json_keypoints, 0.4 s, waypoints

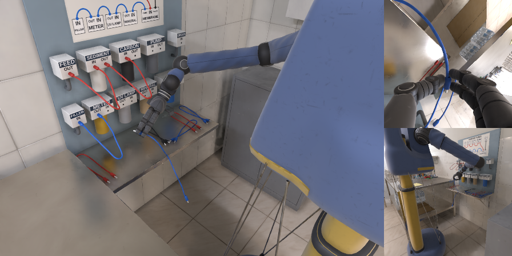R 693 176 956, -10 75 -66, -68 43 60, 7, tips 0 -17 176, 15 10 178, -15 14 178. Base. Camera -124 678 1644, 58 -58 -57, -69 -73 4
{"arm": {"points": [705.8, 86.5, 1035.0, 702.3, 170.2, 948.1, 684.4, 181.7, 963.9], "thumb": [0.0, -16.7, 175.7], "index": [15.2, 10.5, 177.7], "middle": [-15.2, 14.1, 177.6]}, "base": [0.0, 0.0, 0.000]}

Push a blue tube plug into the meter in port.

{"arm": {"points": [793.1, 100.4, 1044.2, 807.5, 191.0, 966.3, 801.4, 202.7, 981.3], "thumb": [0.0, -3.7, 170.4], "index": [15.2, -0.1, 173.4], "middle": [-15.2, 2.4, 172.8]}}
